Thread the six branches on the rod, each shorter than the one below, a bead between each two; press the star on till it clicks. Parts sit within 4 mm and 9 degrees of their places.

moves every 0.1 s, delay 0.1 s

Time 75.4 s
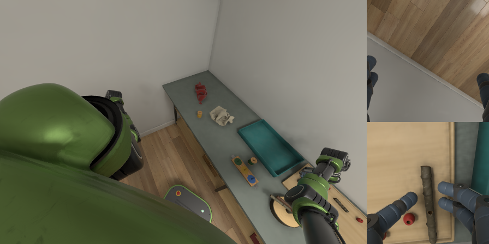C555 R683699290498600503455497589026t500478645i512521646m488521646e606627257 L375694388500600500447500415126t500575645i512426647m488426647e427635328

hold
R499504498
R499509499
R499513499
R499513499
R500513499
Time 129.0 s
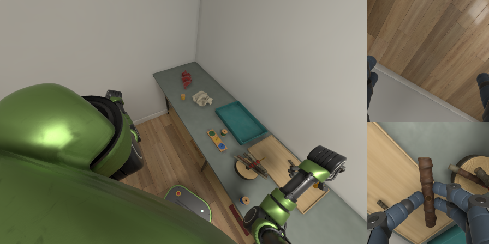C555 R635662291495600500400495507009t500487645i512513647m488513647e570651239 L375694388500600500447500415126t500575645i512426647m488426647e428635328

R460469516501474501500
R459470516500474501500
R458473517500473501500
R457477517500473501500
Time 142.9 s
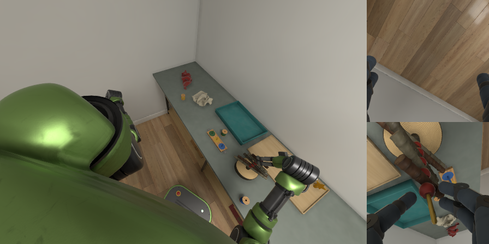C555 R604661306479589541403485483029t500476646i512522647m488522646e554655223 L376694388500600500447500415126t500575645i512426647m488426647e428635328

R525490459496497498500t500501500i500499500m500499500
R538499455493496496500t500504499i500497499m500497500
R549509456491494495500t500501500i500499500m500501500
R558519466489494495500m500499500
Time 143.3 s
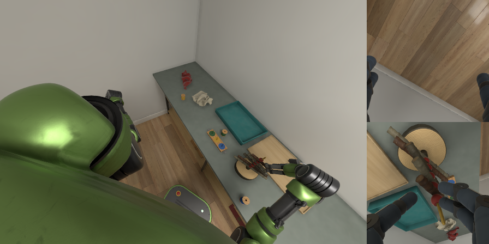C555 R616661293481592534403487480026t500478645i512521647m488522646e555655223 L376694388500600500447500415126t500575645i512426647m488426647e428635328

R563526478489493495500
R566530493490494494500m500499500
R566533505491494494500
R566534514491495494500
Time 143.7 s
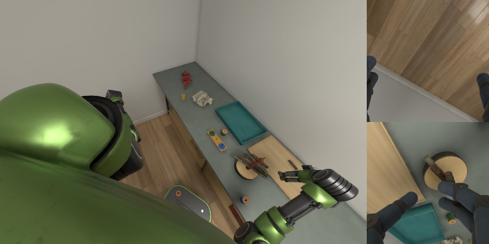C555 R633669290483596524404489475026t500478646i512521647m488521646e563654228 L376694388500600500447500415126t500575645i512426647m488426647e428635328

R566534518491496495500
R565535521492496495500
R565535523492496494500
R563537525493496494500
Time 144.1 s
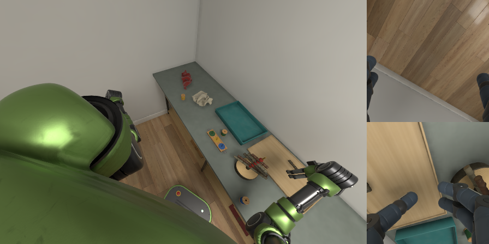C555 R656681297487598513405491471026t500478646i512521647m488521646e576650237 L375694388500600500447500415126t500575645i512426647m488426647e427635328

R561538527493496494500
R558540530493495494500
R555541532493496494500
R549540533493496494500
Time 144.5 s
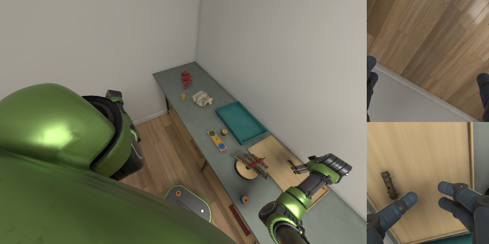C555 R674693306492600504406494467026t500478646i512521647m488521646e589642246 L375694388500600500447500415126t500575645i512426647m488426647e427635328

R543538531494497495500
R532530526496497496500
R522521519498498496500
R512512511
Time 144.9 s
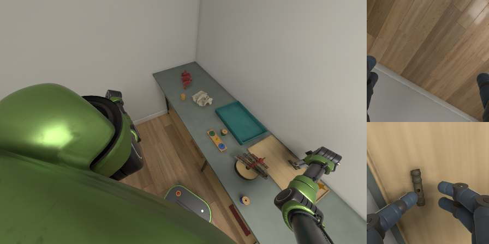C555 R683702312495600499406495465026t500478646i512521647m488521646e601631256 L375694388500600500447500415126t500575645i512426647m488426647e427635328

R505505505500499498500
hold
hold
hold
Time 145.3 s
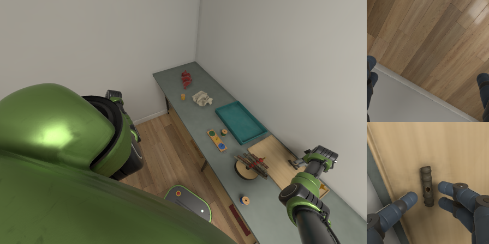C555 R685704314497600499407497464026t500478646i512521647m488521646e602629258 L375694388500600500447500415126t500575645i512426647m488426647e427635328

hold
R499506500
R499511500500499500500
R498514500
R499514499
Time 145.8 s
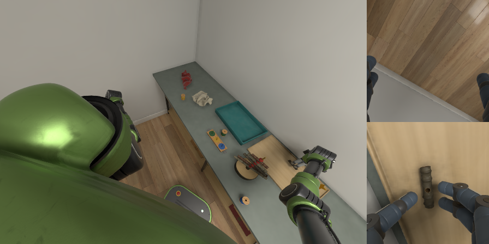C555 R685707314497600499407496464026t500478646i512521647m488521646e603629258 L375694388500600500447500415126t500575645i512426647m488426647e427635328

R499513499
R500512499t500504500i500495500m500496500
R500509499t500505500
R500507498t500505500i500494500m500495500
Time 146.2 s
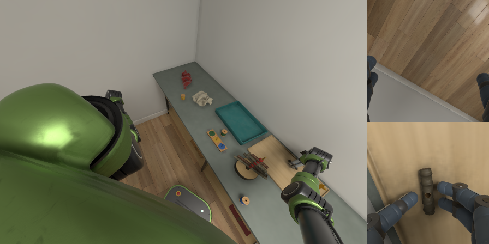C555 R685711315497600499407497463019t500481646i512518647m488518646e604627259 L375694388500600500447500415126t500575645i512426647m488426647e427635328

Rt500505500i500494500m500495500
Rt500505500i500494500m500495500
Rt500505500i500494500m500495500
Rt500501500i500494500m500495500
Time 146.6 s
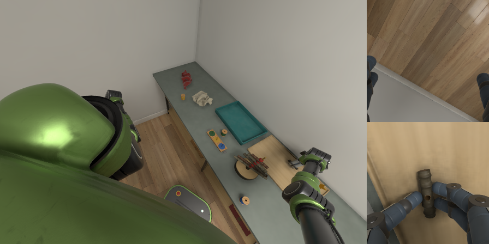C555 R685711315497600499407497463011t500485646i512513648m488514647e605627259 L375694388500600500447500415126t500575645i512426647m488426647e427635328

Rt500504498i500496498m500498499
Rt500510495i500492496m500494497
Rt500517492i500489494m500490495
Ri500488495m500489495
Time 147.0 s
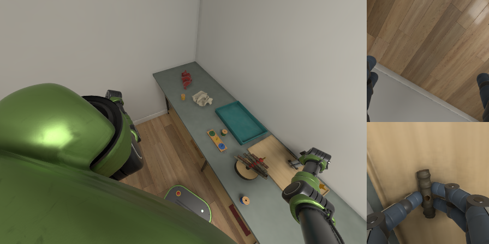C555 R685711315497600499407497463009t500486645i512512647m488513646e605627259 L375694388500600500447500415126t500575645i512426647m488426647e427635328

Ri500488495
hold
R499498499
R498489499
R494477499500499500500
R485461498500498500500
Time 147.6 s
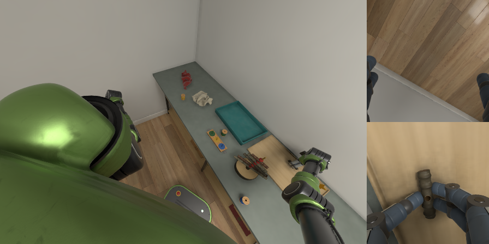C555 R684710314497600499407497463009t500486644i512512646m488513646e603628259 L375694388500600500447500415126t500575645i512426647m488426647e427635328

R473451495500496500500
R460447494500494501500
R452448493500492501500
R449453494500492501500
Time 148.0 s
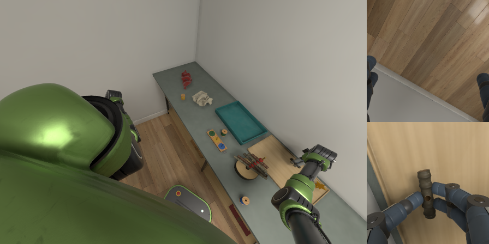C555 R675694314497600499409497459009t500486644i512512646m488513646e593638253 L375694388500600500447500415126t500575645i512426647m488426647e427635328

R452459494499492501500
R462468495499494501500
R473478496
R485487497500498501500
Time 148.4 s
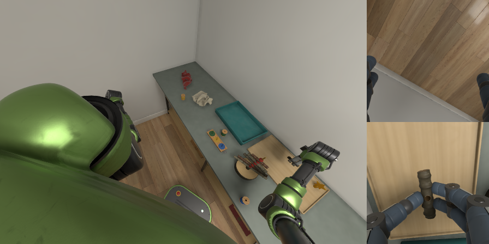C555 R663684312497600498412497453009t500486644i512512646m488513646e585644249 L375694388500600500447500415126t500575645i512426647m488426647e428635328

hold
R498497498500499501500
hold
hold
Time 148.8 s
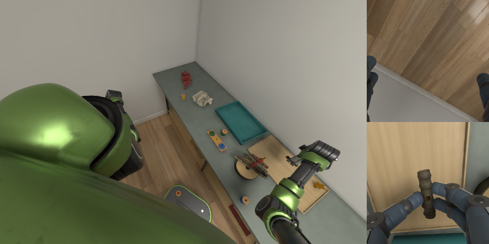C555 R660682312496600498413496451009t500486644i512512646m488513646e584644248 L375694388500600500447500415126t500575645i512426647m488426647e427635328

hold
R500500499t500514495
R500500500 B500499500
R499500501 B499498500
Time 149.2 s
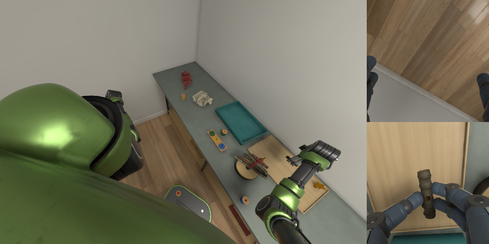C555 R660682312496600498413495451009t500486645i512512646m488513646e584644248 L375694388500600500447500415126t500575645i512426647m488426647e427635328

R498500503 B498497500
R497500504 B497496500
R496499505 B497494500
R496499507 B496493500
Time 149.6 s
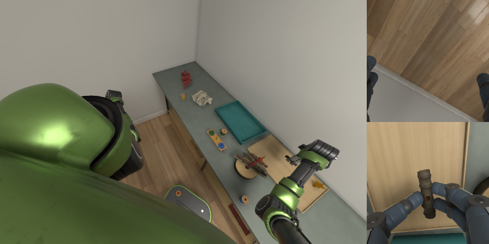C555 R659681314496600498413496451009t500486645i512512647m488513646e584644249 L375694388500600500447500415126t500575645i512426647m488426647e427635328

R495499509 B495492500
R495500510 B495491500
R493500512 B494490500
R492500513 B494489500
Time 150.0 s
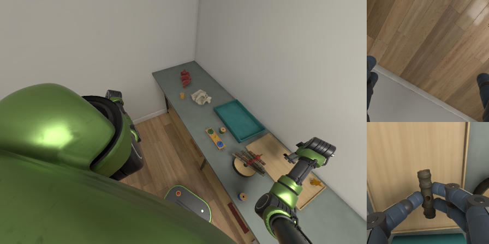C555 R658681317496600498413495451009t500486645i512512647m488513646e584643251 L375694388500600500447500415126t500575645i512426647m488426647e428635328

R491500515 B493488500
R491499515 B493487500
R491499516 B492486500
R490499517 B492486500
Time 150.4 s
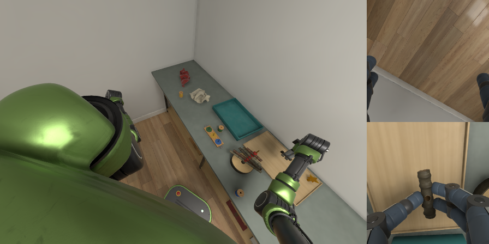C555 R654682322496600498413495451009t500486645i512512647m488513646e583643254 L375694388500600500447500415126t500575645i512426647m488426647e427635328

R490500518 B492486500
R489500519 B492486500
R489500520 B491485500
R489499520 B491485500
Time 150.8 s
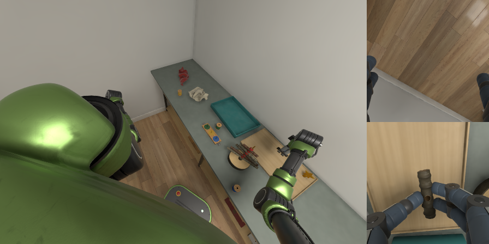C555 R651682328496600498413495451009t500486645i512512647m488513646e582641257 L375694388500600500447500415126t500575645i512426647m488426647e427635328

R489499519 B491485500
R489499519 B492485500
R489500519 B492485500
R490500519 B492485500
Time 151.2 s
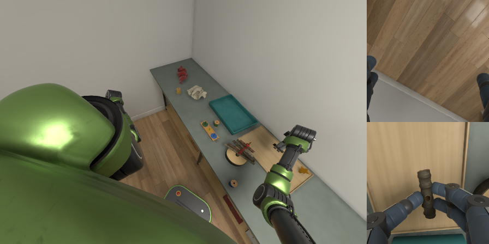C555 R648682334496600498413495451009t500486645i512512647m488513646e582640260 L375694388500600500447500415126t500575645i512426647m488426647e428635328

R490499518 B492486499
R490499517 B492487499
R490499516 B493488500
R491499515 B493488501
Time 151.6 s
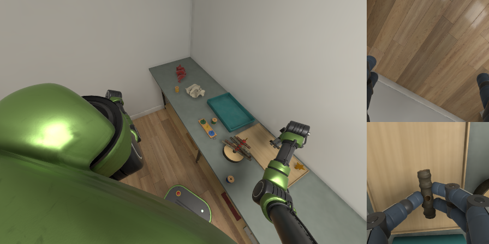C555 R645682340496600498413495451009t500486645i512512647m488513646e582638263 L375694388500600500447500415126t500575645i512426647m488426647e427635328

R492499515 B494489500
R493499513 B494490500
R493500512 B495491500
R494500510 B495492500
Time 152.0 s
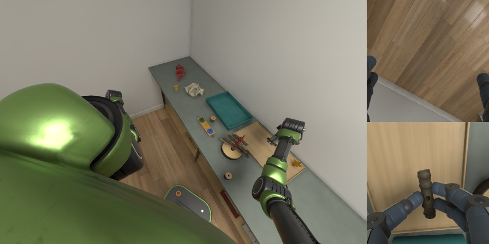C555 R642682345496600498413495451009t500486645i512512647m488513646e582637266 L375694388500600500447500415126t500575645i512426647m488426647e427635328

R494499509 B496493500
R496499507 B497494500
R497499506 B498496500
R498500504 B498497500
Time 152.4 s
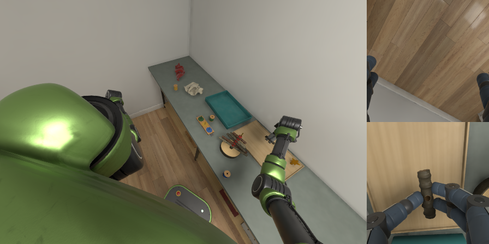C555 R641682348496600498413495451009t500486645i512512647m488513646e581635268 L375694388500600500447500415126t500575645i512426647m488426647e427635328

hold
hold
hold
hold
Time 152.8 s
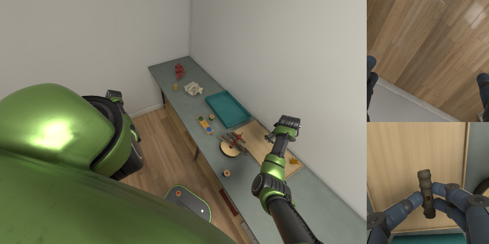C555 R641682348496600498413495451009t500486645i512512647m488513646e581635268 L375694388500600500447500415126t500575645i512426647m488426647e427635328

R493493498500499500500
R484486496500498500500
R471475495500495500500
R460466494500494501500
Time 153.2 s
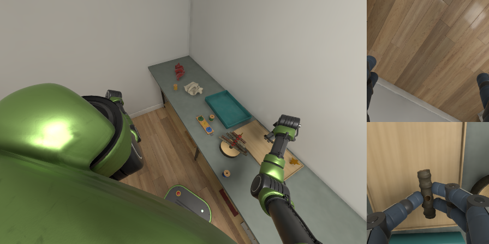C555 R637679348496600498414496450009t500486645i512512647m488513646e579637267 L375694388500600500447500415126t500575645i512426647m488426647e427635327

R452459494500492501500
R446456493499492501500
R444454493499491501500
R443454493499491501500
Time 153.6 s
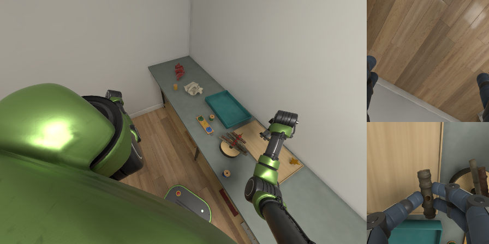C555 R621666346496600497418495443009t500486645i512512647m488513646e573640265 L375694388500600500447500415126t500575645i512426647m488426647e428635328

R442455493499491501500
R440458492499491501500
R437464491499490501500
R434470491499490501500
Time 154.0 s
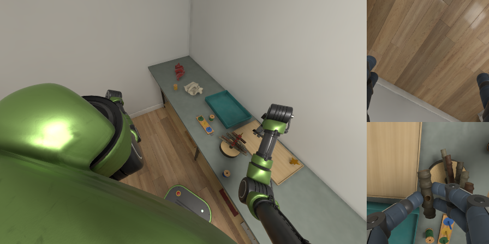C555 R601652344496600496425495434009t500486645i512512647m488513646e567641265 L375694388500600500447500415126t500575645i512426647m488426647e428635328

R436479492499491501500
R441487492499492502500
R453494494500494502500
R467497495500496501500
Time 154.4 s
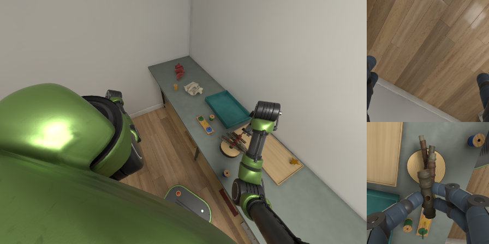C555 R583648342496600495431493428009t500486645i512512647m488513646e561643265 L376694388500600500447500415126t500575645i512426647m488426647e428635328

R481499497
hold
hold
hold
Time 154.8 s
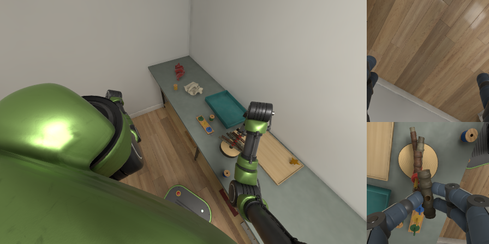C555 R580648342496600495432493427009t500486645i512512647m488513646e558643264 L376694388500600500447500415126t500575645i512426647m488426647e428635328

hold
R505501501
R510502504500500501500
R512503505
R511503505
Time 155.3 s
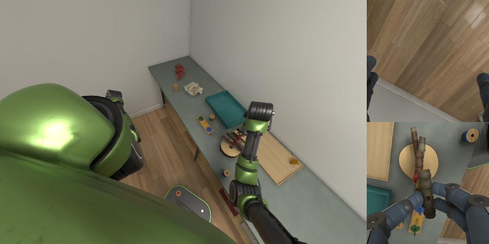C555 R582648343495600495432493427009t500486645i512512647m488513646e560643265 L376694388500600500447500415126t500575645i512426647m488426647e428635328

R508504503
R504506501
R502508499
R501511498
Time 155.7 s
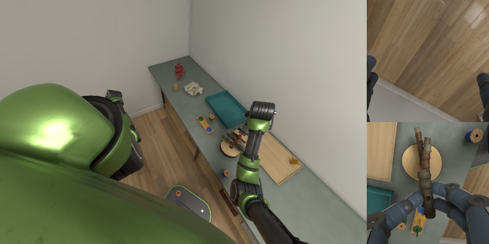C555 R583650344495600495432493427009t500486645i512512647m488513646e560643265 L376694388500600500447500415126t500575645i512426647m488426647e428635328

R501515498
R500519499
R500520498
R500518499t500510496i500490496m500491497
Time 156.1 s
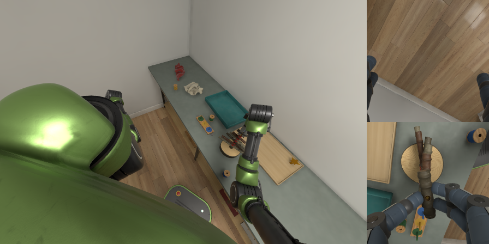C555 R584655344495600495432493427009t500486645i512512647m488513646e560644262 L376694388500600500447500415126t500575645i512426647m488426647e428635328

R500514498t500504499i500497499m500497499
R500509499t500499500i500501500m500501500
Rt500498500i500502500m500502500
Rt500497500i500503500m500503500
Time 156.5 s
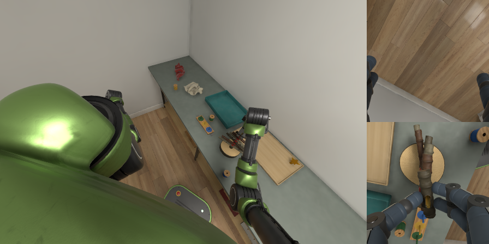C555 R583659344495600495432493427012t500484645i512513647m488514646e559645261 L376694388500600500447500415126t500575645i512426647m488426647e428635328

Rt500496500i500504500m500504500
R501500498t500494500i500507500m500506500
hold
Rt500497500
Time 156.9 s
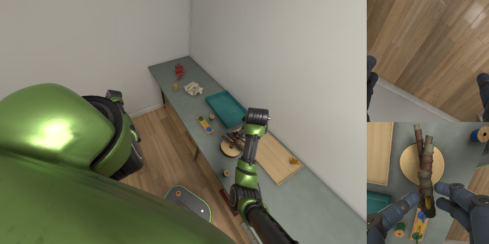C555 R584659344495600495432493427023t500479645i512519647m488519646e559645261 L376694388500600500447500415126t500575645i512426647m488426647e428635328

hold
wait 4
R506493493
R514488487
R528486480500501500500
